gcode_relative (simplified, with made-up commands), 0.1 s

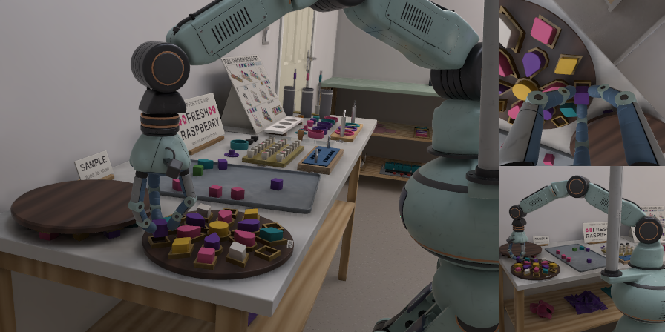R 386 511 55, -1 0 -100, 94 33 0, 23, tips 0 -19 147, 17 10 146, -17 10 146. Base. Camera -58 1112 365, 41 -87 -27, -89 -44 5

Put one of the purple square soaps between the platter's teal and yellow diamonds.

G91 G1 X-0.3 Y0.0 Z-3.5 A-0.1 B0.0 C0.2 S7.9
